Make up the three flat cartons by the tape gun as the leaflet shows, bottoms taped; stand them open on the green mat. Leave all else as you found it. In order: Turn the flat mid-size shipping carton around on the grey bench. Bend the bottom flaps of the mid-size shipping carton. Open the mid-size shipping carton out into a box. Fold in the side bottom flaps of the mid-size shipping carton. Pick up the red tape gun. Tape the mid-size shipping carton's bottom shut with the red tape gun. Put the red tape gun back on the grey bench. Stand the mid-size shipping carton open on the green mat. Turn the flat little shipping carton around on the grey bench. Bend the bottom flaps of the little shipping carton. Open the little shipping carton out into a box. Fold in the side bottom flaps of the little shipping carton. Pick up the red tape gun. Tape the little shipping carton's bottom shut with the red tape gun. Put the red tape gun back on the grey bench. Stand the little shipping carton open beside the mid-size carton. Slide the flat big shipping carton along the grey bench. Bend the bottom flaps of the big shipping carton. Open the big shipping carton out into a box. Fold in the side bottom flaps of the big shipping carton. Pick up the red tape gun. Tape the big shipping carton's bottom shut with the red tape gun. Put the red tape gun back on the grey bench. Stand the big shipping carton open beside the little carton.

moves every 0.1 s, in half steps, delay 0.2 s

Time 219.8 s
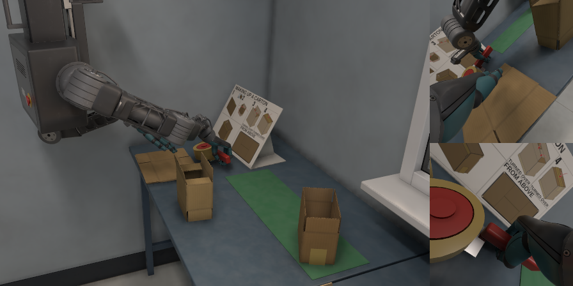C524 R507705655508598483591500542000t515542621i521550624m505547622r488548620e467626567 L431689644488599499401488489030t555396575i527356597m504347602r483358602e327664651

Rt503521491r501497499
Ri499494497m501498497r501498497
Ri500500499m500489492r502488493
Rm500488491r502488492
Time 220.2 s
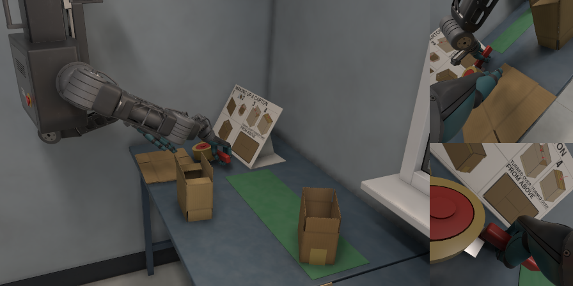C524 R507705655509598482590500543000t515541621i521550625m505546622r488547620e467626568 L431689644488599499401488489030t555396575i527356597m504347602r483358602e327664651

Rt502518492i500496498
R502498501t500517492i499493497m500489490
Rm501490491r501495496
Ri499493497m501490490r501496497
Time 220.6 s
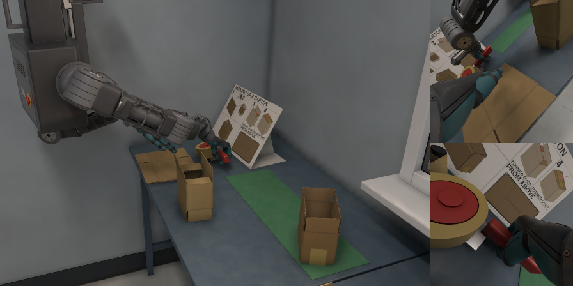C524 R507705655509598482590500544000t518546620i522556625m505539616r489542616e467626567 L430689644488599499401488489030t555396575i527356597m504347602r483358602e327664651

Rt500514493m501491490
hold
hold
Rt499486501i499490496m500499496r501495495
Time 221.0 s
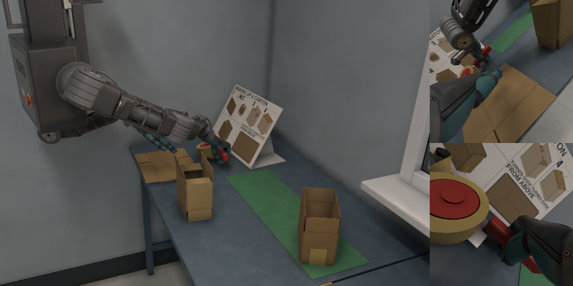C524 R507705655509598482590500544000t517548619i522556625m506533610r490538613e467626568 L430689644488599499401488489030t555396575i527356597m504347602r483358602e327664651

Rt497480504i499488495m500498496r501495494
Rt496476504i499487494
Rt495475503m500500498r500498498
Rt495481501i499494496m500500498r500498498
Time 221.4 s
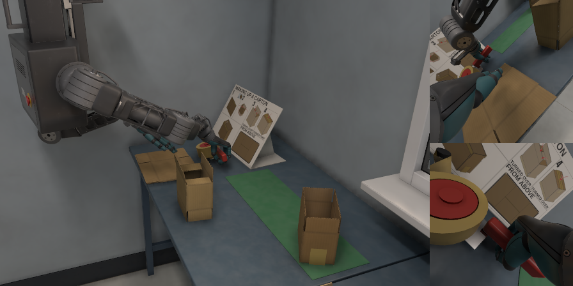C524 R507705655509598482590500543000t517536621i521548622m505531607r491534608e467626568 L431689644488599499401488489030t555396575i527356597m504347602r483358602e327664651

Rt497490500i499496497
Ri499497497m500499498
Ri500497497m500499498r500499498
Ri500498497m500500497
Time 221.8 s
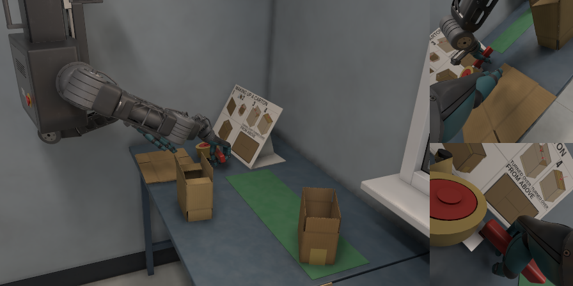C524 R507705655509598482590500543006t512515623i520540617m505532605r491532606e467626568 L431689644488599499401488489030t555396575i527356597m504347602r483358602e327664651

Ri500498497r500499499
Ri500498497m500500498
Ri499497496
Ri500500498m500501497r500502498
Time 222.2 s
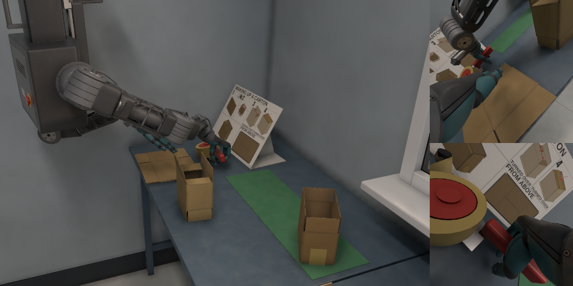C524 R507705655509598482590500543005t512515623i520536612m505532603r491531604e467626568 L431689644488599499401488489030t555396575i527356597m504347602r483358602e327664651

Ri500498497m500497493r501493491
Ri500497496r501492490
Ri499497495r501493490
Ri499498496r501494489
Rt500499500i500498496m500499497r501494489
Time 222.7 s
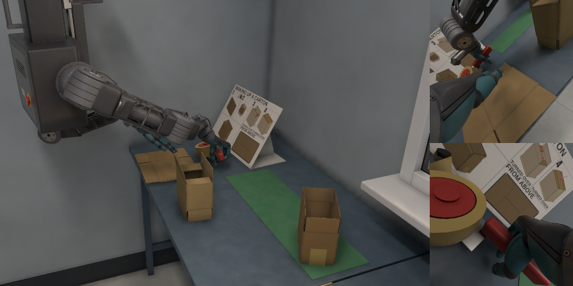C524 R507705655509598482590500543002t512514623i519533607m505529597r492525596e467626568 L431689644488599499401488489030t555396575i527356597m504347602r483358602e327664651

Ri500499496r501494489
Rt497502499i500499496r502494489
Rt495505499i500499496m500499498
Rt497506499i500499496
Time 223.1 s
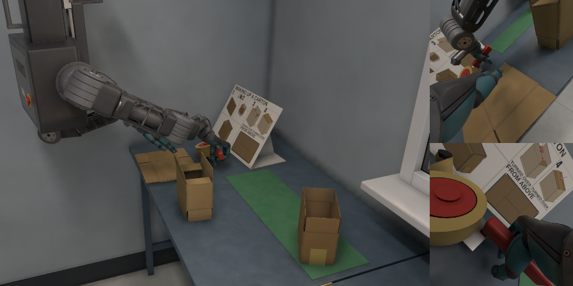C524 R507705655509598482590499544003t513512623i519531601m505529595r492523593e467626567 L430689644488599499401488489030t555396575i527356597m504347602r483358601e327664651

Rt499506500i500499496m500499497
hold
hold
Rt489499498i500500497m500499495r499502498
Rt490501497i500500496m500498493r499501498
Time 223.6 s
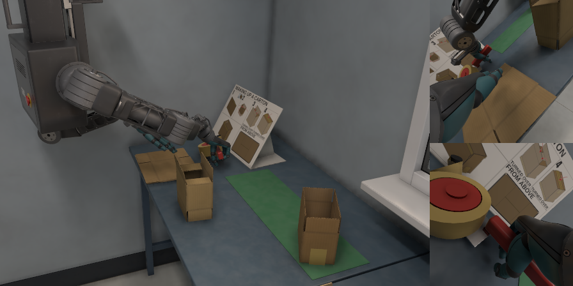C524 R507705655510598482590499544000t510518622i519530596m505528593r493522591e467626567 L430689644488599499401488489030t555396575i527356597m504347602r483358601e327664651

Ri500500496
Rt497502498i500500496r500500497
Rt499503499i500500496
Rt499503499i500499495
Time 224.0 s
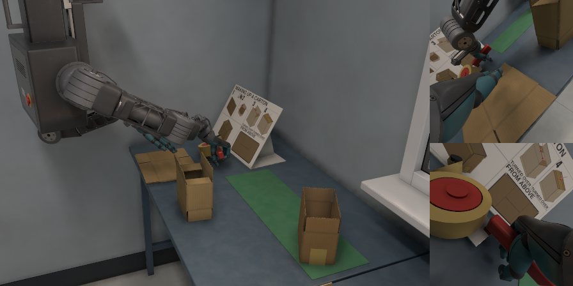C524 R507705655510598482590499544000t500519620i519530592m505529590r492524591e467626567 L430689644488599499401488489030t555396575i527356597m504347602r483358601e327664651

Rt500503499i500499495r500501500
Rt501499500i500500495m500499497
Rt502496502m500500497
Rt503497502i500501497m500500497
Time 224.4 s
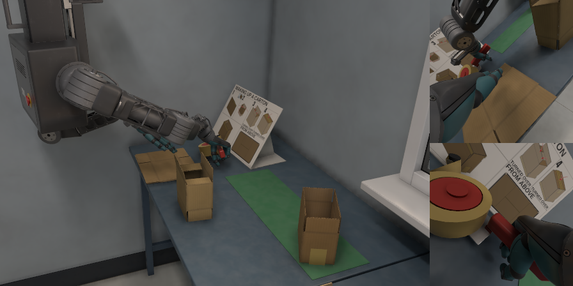C524 R507705655509598482590500543000t499522619i519529586m505527587r492524588e467626568 L431689644488599499401488489030t555396575i527356597m504347602r483358601e327664651

Ri499501497m500500497
Rt502500501i499502497m500500497
Rt509500503i500502499m500503499r500502498
Rt511517501i501501500m500502497r500498493
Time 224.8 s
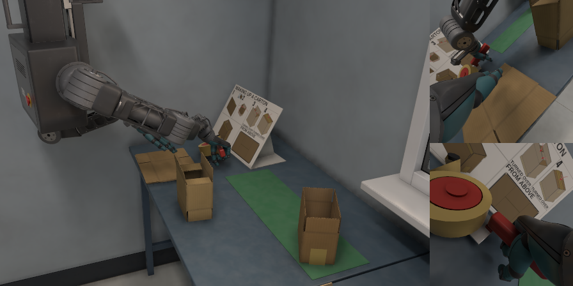C524 R507705655509598482590500543000t502519620i519530583m505527583r492525589e467626568 L430689644488599499401488489030t555396575i527356597m504347602r483358601e327664651

Rt511522499i501500495m500502496r500498492
Rt511526496m500501496r500498493
Rt510528489m500501495r500500495
Rt507528487m500500495r500501496
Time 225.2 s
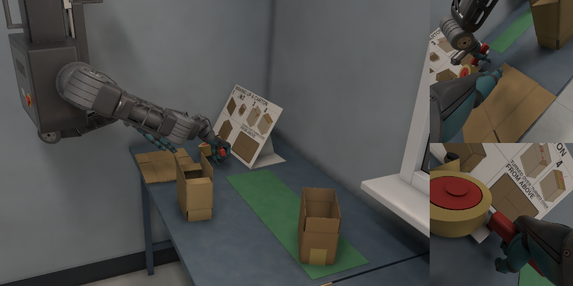C524 R507705655509598482590500543000t513531622i519532581m505529580r492524582e467626568 L431689644488599499401488489030t555396575i527356597m504347602r483358601e327664651

Rt506527484m500500494r500501496
Rt505525483i500498497m500500494r500501496
Rt505524483i500498497m501500493r500501496
Rt505522484m501498491r500502496
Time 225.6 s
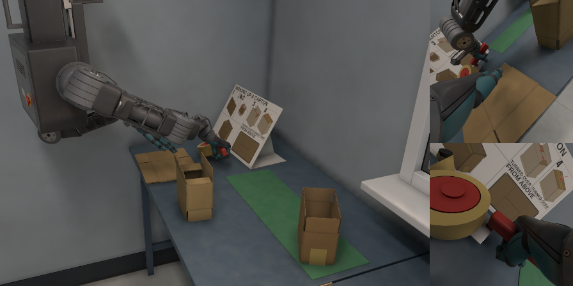C524 R507705655509598482590500543000t521550615i520535578m505533578r492525576e467626568 L431689644488599499401488489030t555396575i527356597m504347602r483358601e327664651

Rt508521485m501499491r500502497
Rt511520485i499496497m500500491r500502497
hold
Rt511510495i499498492m499504500r500502497
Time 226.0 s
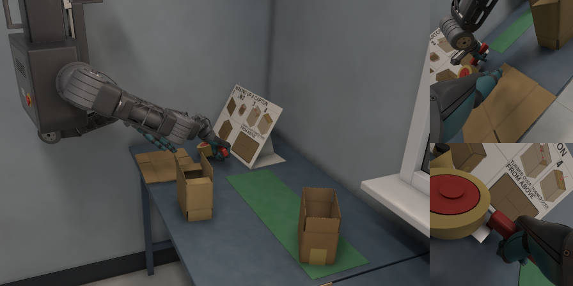C524 R507705655509598482590500543000t522558609i521538577m506531570r492527572e467626568 L430689644488599499401488489030t555396575i527356597m504347602r483358601e327664651

Rt508520484i497498492m499506502r500501496
Rt506521484m499506502r499501495
R500500500498500499500t499520483m499506502r499500494
Rt494518483m500506502r499500492
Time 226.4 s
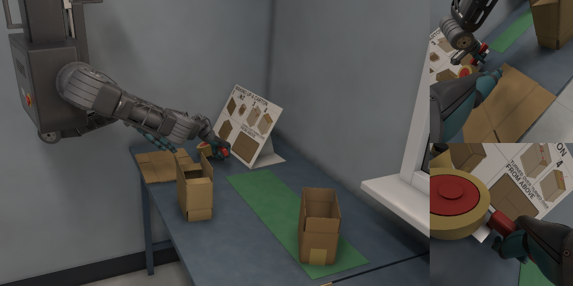C524 R507705655509598482590500543000t536564606i520539576m505534569r491529570e467626568 L431689644488599499401488489030t555396575i527356597m504347602r483358601e327664651

Rt491518482r500500492
Rt491518482m501505501
Rt491517481
hold
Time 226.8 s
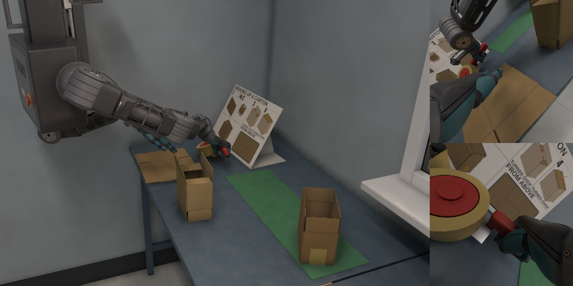C524 R507705655509598481590500543000t535575598i519539576m505536569r490531567e467626568 L431689644488599499401488489030t555396575i527356597m504347602r483358601e327664651

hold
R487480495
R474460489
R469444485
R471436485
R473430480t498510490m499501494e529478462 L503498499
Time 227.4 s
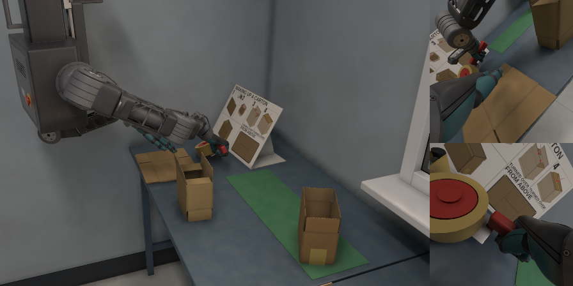C524 R504701654509598480590500543000t534575598i519539576m506536570r490531566e468626565 L430689644488599499401488489030t555396575i527356597m504347602r483358601e327664651

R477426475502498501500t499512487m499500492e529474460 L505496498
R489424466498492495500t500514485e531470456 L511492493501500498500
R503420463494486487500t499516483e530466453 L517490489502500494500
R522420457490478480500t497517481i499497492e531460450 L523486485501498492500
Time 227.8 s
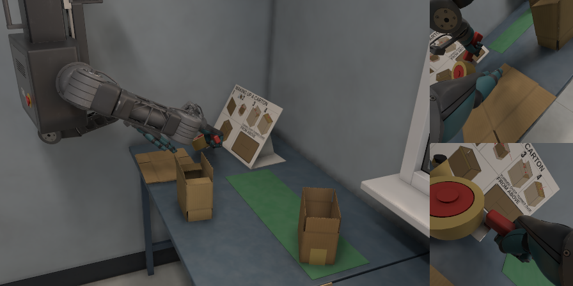C524 R498687649511597480590499544000t536574598i519539576m505535568r490531565e474622558 L431689644488599499401488489030t555396575i527356597m504347602r483358601e327664651

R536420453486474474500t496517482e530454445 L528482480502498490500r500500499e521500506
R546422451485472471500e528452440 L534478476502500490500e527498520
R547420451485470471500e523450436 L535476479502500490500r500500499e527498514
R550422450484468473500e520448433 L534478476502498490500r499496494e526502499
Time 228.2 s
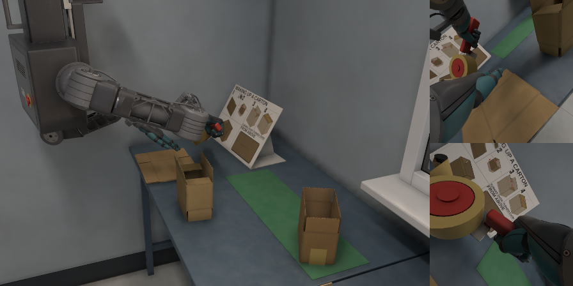C524 R503671640529593475581490557000t537575598i519539576m505535567r491531565e480614548 L435686641493600499401493488030t555396575i527356597m504347602r483358601e330665651

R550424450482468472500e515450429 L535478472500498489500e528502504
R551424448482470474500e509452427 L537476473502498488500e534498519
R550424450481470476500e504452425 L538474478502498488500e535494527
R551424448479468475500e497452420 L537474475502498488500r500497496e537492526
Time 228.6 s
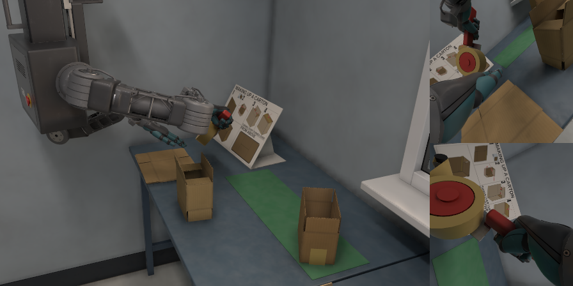C524 R514654629554580473562483576000t537575598i519539576m505535567r491531565e484603534 L443681635501600500401501487030t555396575i527356597m504347602r483359602e336665653

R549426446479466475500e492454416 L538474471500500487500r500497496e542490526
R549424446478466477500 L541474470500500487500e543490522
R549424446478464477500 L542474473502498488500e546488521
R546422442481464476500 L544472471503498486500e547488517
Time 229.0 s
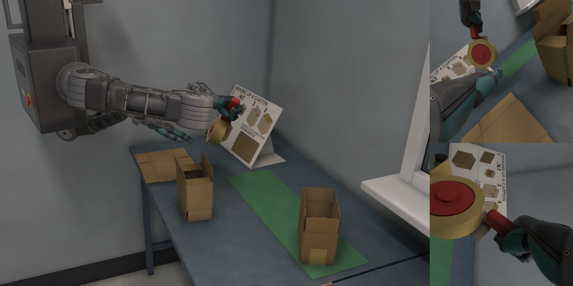C524 R525638618575562477539487591000t537575598i519539576m505535567r491531565e484593517 L452675630510599502401510486030t555396575i527356597m504347602r483358602e345663658

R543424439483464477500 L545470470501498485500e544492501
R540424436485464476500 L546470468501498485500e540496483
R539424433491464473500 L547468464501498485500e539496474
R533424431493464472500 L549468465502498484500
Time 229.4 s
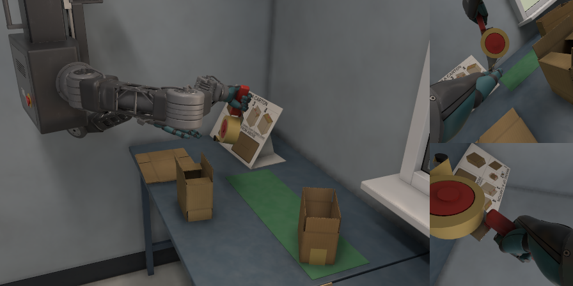C524 R536621607590543490512497599000t537575598i519539576m505535567r491531565e478585498 L461669624519598503403520485030t555396575i527356597m504347602r483358602e355661661

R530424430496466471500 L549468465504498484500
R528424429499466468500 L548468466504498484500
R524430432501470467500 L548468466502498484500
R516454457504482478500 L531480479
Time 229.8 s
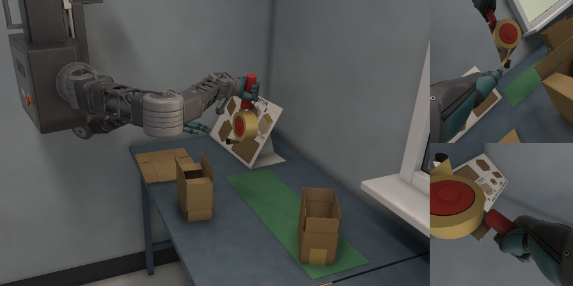C524 R543604593597522512486504599000t537575598i519539576m505535567r491531565e465583480 L472663616530595505406530484030t555396575i527356597m504347602r483358602e363660655

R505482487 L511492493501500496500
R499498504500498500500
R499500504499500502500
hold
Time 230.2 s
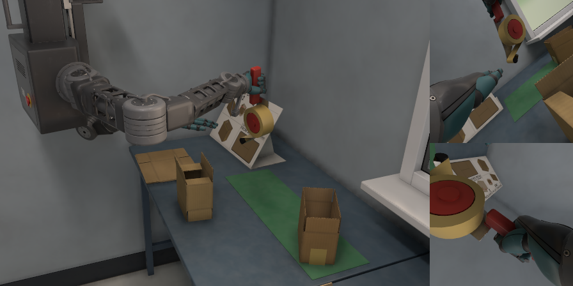C524 R547593584596506526473507596000t537575598i519539576m505535567r491531565e458584473 L479658612537593507409537484030t555396575i527356597m504347602r483358602e368659651

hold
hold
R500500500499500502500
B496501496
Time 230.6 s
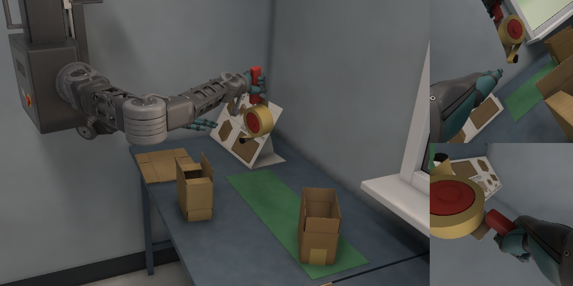C524 R547593584596506527473507596000t537575598i519539576m505535567r491531565e458584473 L478658612537593507409537484030t555396575i527356597m504347602r483358602e368659651

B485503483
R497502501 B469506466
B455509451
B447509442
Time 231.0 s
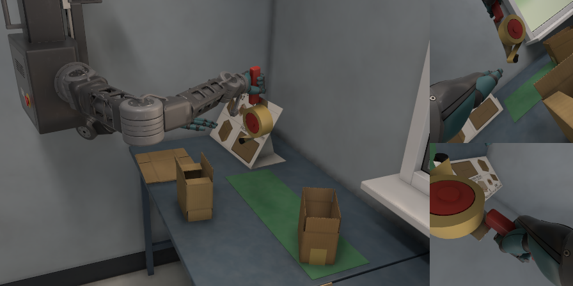C524 R545593580597506525475507597000t537575598i519539576m505535567r491531565e453584470 L478658610537593506408538486030t555396575i527356597m504347602r483358602e367659650

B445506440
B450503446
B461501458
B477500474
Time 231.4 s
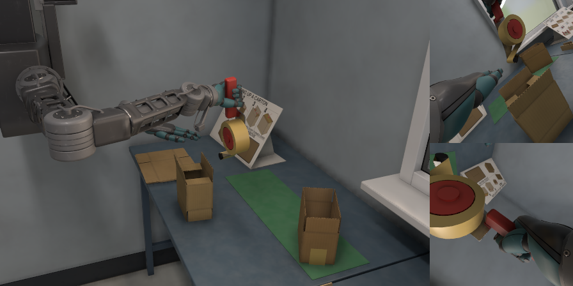C524 R522594543599507509490507599000t537575598i519539576m505535567r491531565e415584449 L460658582537593500407537500030t555396575i527356597m504347602r483358602e359659640

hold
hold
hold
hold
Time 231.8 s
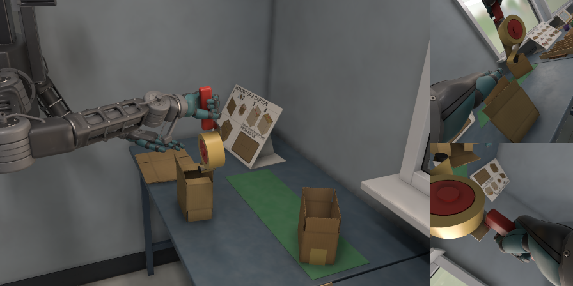C524 R507594523600507501499507600000t537575598i519539576m505535567r491531565e393584439 L449658567537593497408537508030t555396575i527356597m504347602r483358602e354659634

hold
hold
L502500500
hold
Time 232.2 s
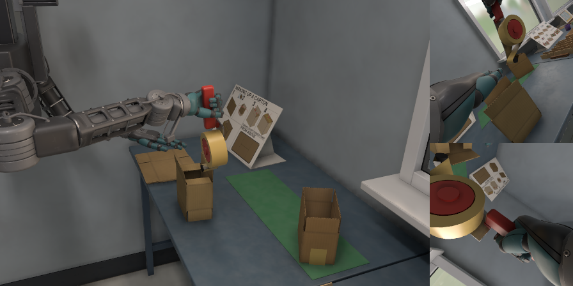C524 R509594524600507501499507600000t537575598i519539576m505535567r491531565e394584439 L450658568537593497408537508030t555396575i527356597m504347602r483358601e354659634

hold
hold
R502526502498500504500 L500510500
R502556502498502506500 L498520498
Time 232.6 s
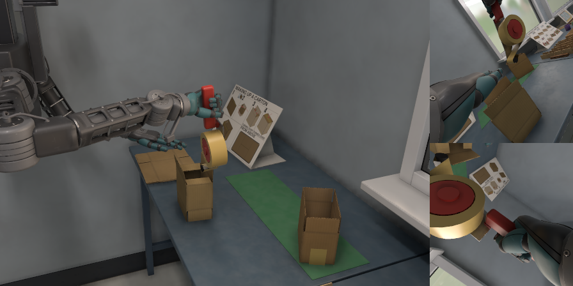C524 R509594524600507501499507600000t537575598i519539576m505535567r491531565e394584439 L450658568537593497408537508030t555396575i527356597m504347602r483358601e354659634

R500572504497502508500 L498524498
R499570506495502508500 L498524498
R502568504495502508500 L500524498500498500500
R502568502497502508500 L498524500
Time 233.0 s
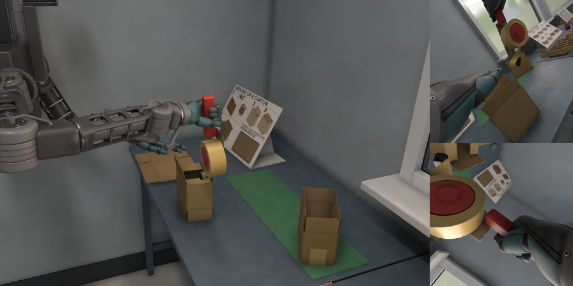C524 R509603524600510500499508600000t537575598i519539576m505535567r491531565e395585440 L450662568537593497408537508030t555396575i527356597m504347602r483358601e353659635

R500568502497502508500 L498524498
R500562504496502506500 L498526500
R502544502 L500528500
R502526500498500504500 L500532500
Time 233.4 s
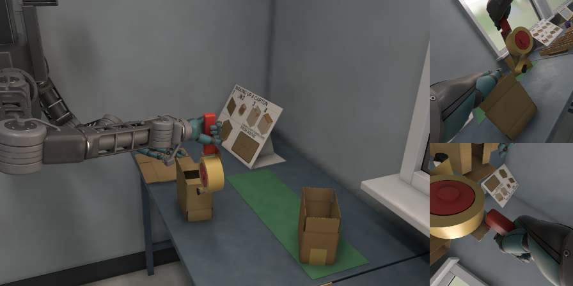C524 R509617525599514498500511599000t537575598i519539576m505535567r491531565e398587441 L449667568537593497408537507030t555396575i527356597m504347602r483358601e350660635

R500512500500500504500 L504530500
L512524503
L523520508
L531518511r500498497
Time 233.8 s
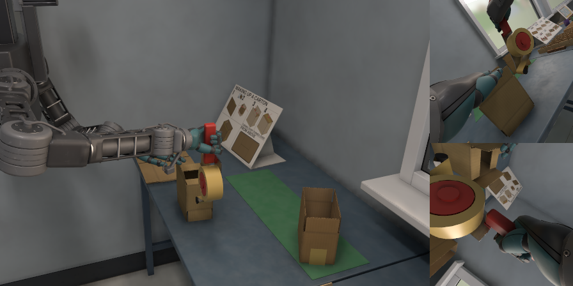C524 R509624525599516497500513599000t537575598i519539576m505535567r491531565e399588442 L450673568537593497408538507030t555396575i527356597m504347602r483357601e348661635

L533518511e522492504
L533520511i500502502r500499497e522492504
L531526511r499499496e516492501
L525538510i500503503r499499497e512494499
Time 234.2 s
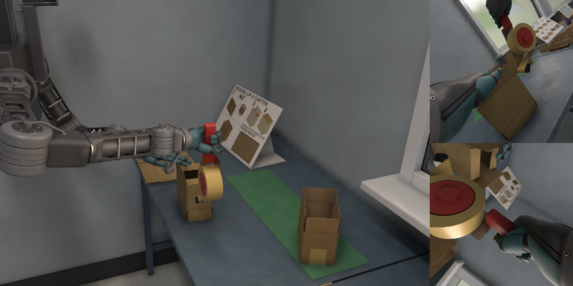C524 R509624525599516497501512599000t537575598i519539576m505535567r491531565e399588442 L455676569538592497408538508031t555396575i527355595m504347602r483356599e351660636

L517546507i500503504r499501499
L509550507i500504505
L502546504r500500501
Li500505507m500502503r501500502
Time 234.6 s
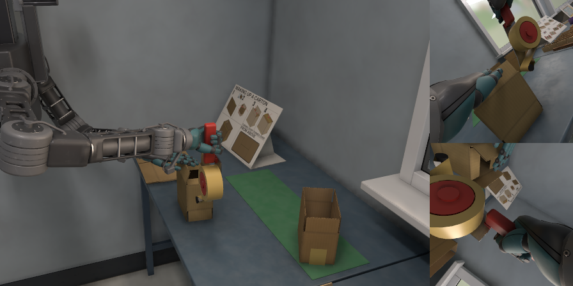C524 R510624525599516497501512599000t537575598i519539576m505535567r491531565e399588442 L462679571540591497409540507033t555396575i527352590m504345599r482355596e353659636

Li500505507r501501502
Li501506508
Li501508509m500502503r500501501
Li501508510
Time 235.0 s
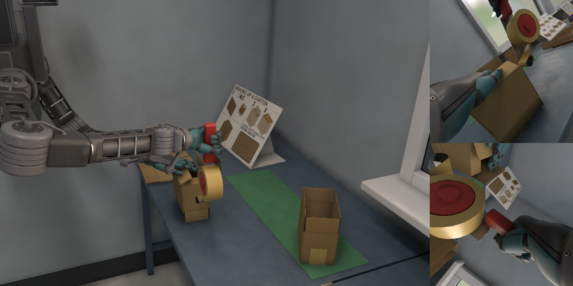C524 R509624525599516497501512599000t537575598i519539576m505535567r491531565e399588442 L462683571539592497408539507032t555396575i526353592m505346601r482355597e353659636

R498502498 Li501508510m499501501
R498504498 Li501508508m499502502
Li501506507m498502502
Li501506506
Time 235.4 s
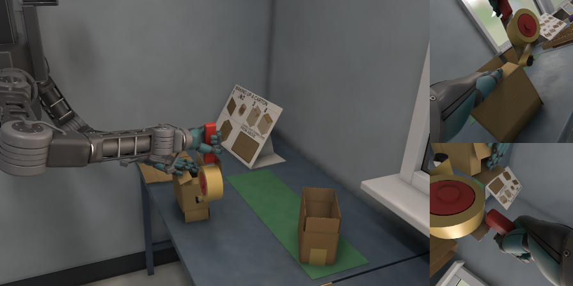C524 R509624525599516497501512599000t537575598i519539576m505535567r491531565e399588442 L462683571539592497408539507031t555396575i526356596m505346602r482356598e353659636

Li501506506
Li502503503
Li502505505m498499498r500499500
L494506499i502505504m498499497
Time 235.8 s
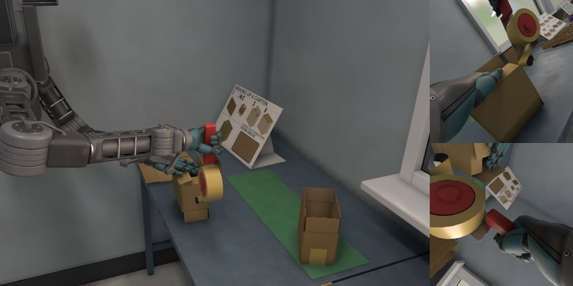C524 R509624525599516497501512599000t537575598i519539576m505535567r491531565e399588442 L462683571539592497408539507027t555396575i526359600m505349605r483355598e353659635

L486492499i501504504m498498496
L476476496500502504500i501503502m497498496r499499499
L472464496500504502500i501502501m497497495
L476458496i501501501m499496493r499499498
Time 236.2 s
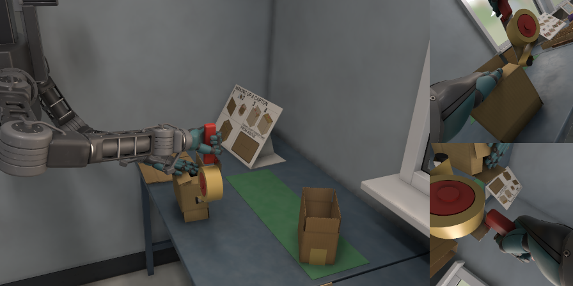C524 R509624525599516497501512599000t537575598i519539576m505535567r491531565e399588442 L461682571538592497408539507027t555396575i527360601m505349605r483355598e353659636

L488454499m500495491
R500500498 L504454500i499498498m502496495r500499498
L530466507i499496496m502499499r500499498e530486503
L553482515500500498500i499496496m501502502
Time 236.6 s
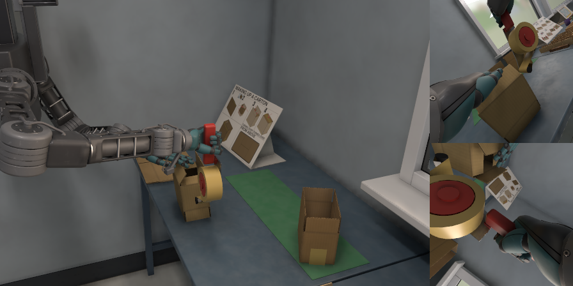C524 R509624525599516497500512599000t537575598i519539576m505535567r491531565e399588442 L456674571538593497408538509028t555396575i528362602m502346602r482356599e352659637

L567492520500500496500i500497497
L565498518500500496500m500501501
L549506512498500496500r500497497
L530518507
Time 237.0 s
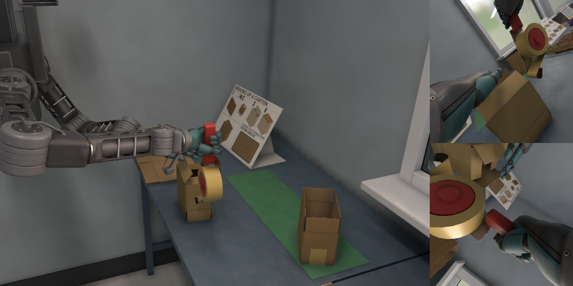C524 R509624525599516497501512599000t537575598i519539576m505535567r491531565e399588442 L466669573539592497408539509029t555396575i527357597m504347602r482357601e359656637

L510526503r500497496
L498528500r500498497
L486524497r500500499
L476518494r500501501
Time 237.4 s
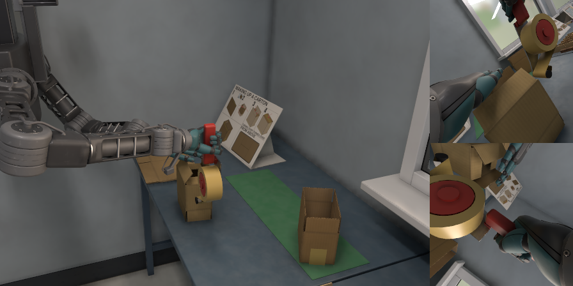C524 R509624525599516497501512599000t537575598i519539576m505535567r491531565e399588442 L473672575540591496409540509030t555396575i527357597m504346602r482355598e362654636

L471516491
L467518491
L468522493500504502500m501503504r501503504e483508513
L474526500502506502500m501504505r501504505
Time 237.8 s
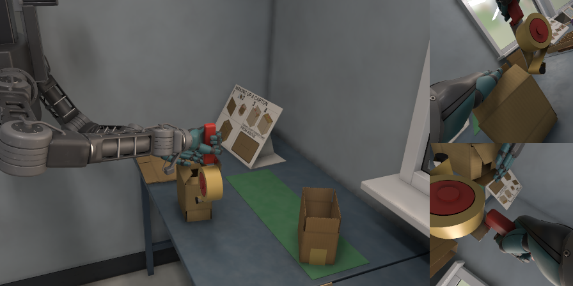C524 R509624525599516497501512599000t537575598i519539576m505535567r491531565e399588442 L469676574541591496409542509031t555396575i527356596m504344599r482353595e358656636

L485532511502512502500
L493538515500516502500
L496540518500516504500m501506507r500506507
L494546518499512506500m500507508r500506507
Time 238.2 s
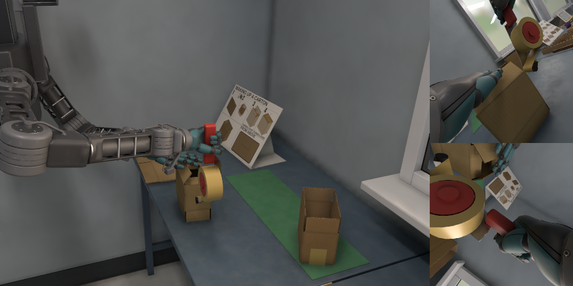C524 R509624525599516497501512599000t537575598i519539576m505535567r491531565e399588442 L465678574543590495411543513032t555396575i527356597m504343597r482352593e354658640

L493552513i500502503m500508509r499507508
L491554509501502510500i500503504m499508508
L496536506i499504506m499506506
Li499505506m499507507
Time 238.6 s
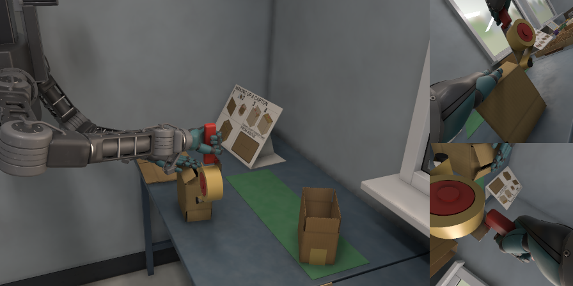C524 R509624525599516497501512599000t537575598i519539576m505535567r491531565e399588442 L464684576544589490413545521032t555396575i528352591m506346601r483356598e353658645

Lt499499500i500505507m498507508r499505506
Li500506507
Lt501500500i500507508m498507508
Lr499504504
